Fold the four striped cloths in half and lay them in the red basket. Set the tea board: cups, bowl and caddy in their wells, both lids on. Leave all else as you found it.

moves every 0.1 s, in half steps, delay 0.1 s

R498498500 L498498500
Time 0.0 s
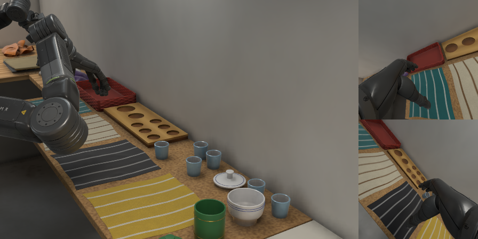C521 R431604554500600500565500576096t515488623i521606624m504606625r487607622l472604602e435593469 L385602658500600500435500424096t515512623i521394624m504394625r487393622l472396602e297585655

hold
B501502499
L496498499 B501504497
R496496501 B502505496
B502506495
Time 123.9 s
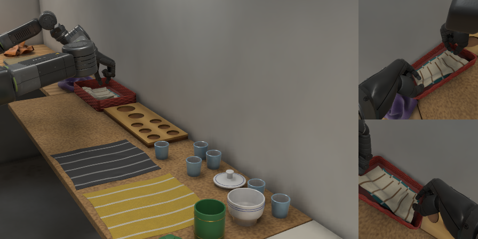C521 R427632683496599510583498556004t515533625i516560625m506544575r490540567l478539560e423585584 L398622709504599490409500459004t515467624i516440625m506456575r490460566l479461560e304602682

R511534525
R506538526
R502542527
R499542520
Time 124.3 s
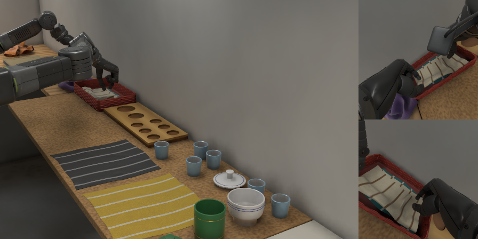C521 R429640689496599510583498556004t515533625i516560625m506544575r490540567l478539560e418590589 L398622709504599490409500459004t515467624i516440625m506456575r490460566l479461560e304602682

R501542513
R503536505
R500528500 L501498496
R501514496
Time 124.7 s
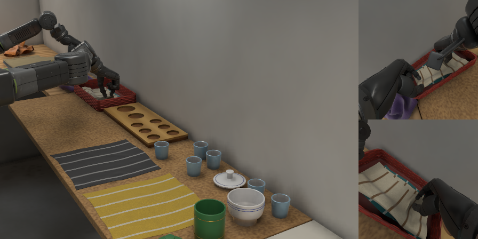C521 R429647690496599510583497556004t515533625i516560625m506544575r490540567l478539560e416594591 L398622709504599490409500459004t515467624i516440625m506456575r490460566l479461560e304602682

hold
hold
hold
R502498498
R506498501
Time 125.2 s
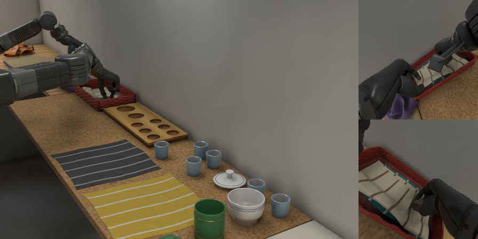C521 R429647690497599510583497556004t515533625i516560625m506544575r490540567l478539560e416594591 L398622709504599490409500459004t515467624i516440625m506456575r490460566l479461560e304602682

R509498504
R513498507500500498500
R515498507
R515498507
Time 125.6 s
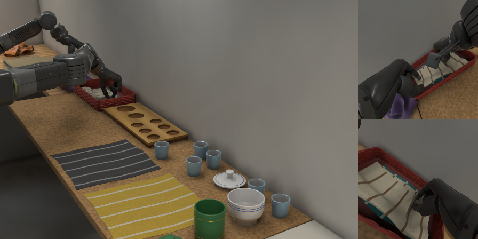C521 R431648692497599510583497556004t515533625i516560625m506544575r490540567l478539560e413595593 L398622709504599490409500459004t515467624i516440625m506456575r490460566l479461560e304602682

R517496508
R514498509
R511498507
R507498504
